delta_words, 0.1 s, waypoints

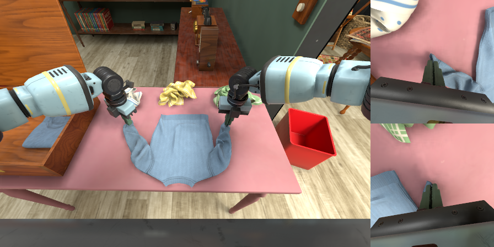R 182 502 402, -1 100 0, 100 1 -9, 3. L -242 501 402, 1 100 1, 84 0 -55, 2. Base. Head 0 52. Camera 536, 0 79 62, 100 0 0

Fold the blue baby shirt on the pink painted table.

R right 32 up 1 away 4 cw 2 close 3 L left 18 ccw 7 close 2 B500500500 E498500
